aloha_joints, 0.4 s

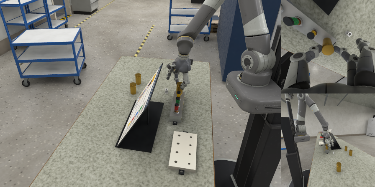R joints 70 20 39 135 -40 34 56, 373 -222 119, 3 -6 -100, 35 -94 7, 33, tips 0 -30 176, 30 94 176, 0 26 177, -30 95 176. Torso joints 856. Base. Camera 652 1032 854, -3 -84 -54, -100 5 -2
[1.217, 0.354, 0.678, 2.364, -0.703, 0.585, 0.977, 0.22, 0.000, -0.030, 0.176, 0.030, 0.094, 0.176, 0.000, 0.026, 0.177, -0.030, 0.095, 0.176, 0.856, 0.000, 0.000, 0.000]

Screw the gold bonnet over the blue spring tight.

[1.199, 0.345, 0.660, 2.367, -0.688, 0.586, 1.047, 0.12, 0.000, -0.026, 0.175, 0.030, 0.094, 0.176, 0.000, 0.021, 0.176, -0.030, 0.095, 0.176, 0.856, 0.000, 0.000, 0.000]
